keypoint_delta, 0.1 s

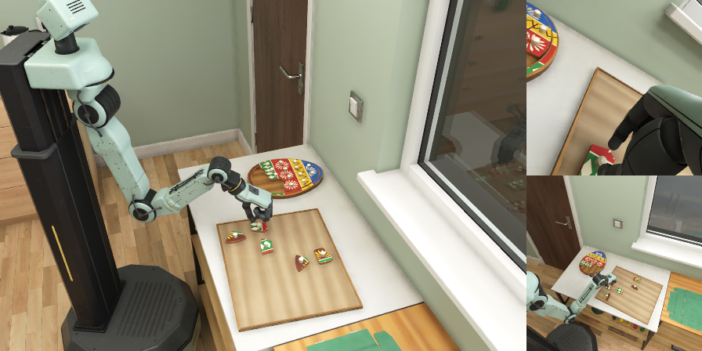R -36 1215 1360, 0 100 0, 100 0 1, 10, tips 20 35 148, 21 77 150, 8 52 89, -13 48 80. Base. Camera 2025, -1 60 80, 100 2 0

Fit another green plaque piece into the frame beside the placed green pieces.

R500502500496500500505500500t500500500i500500500m500500500r500500499 B500500500
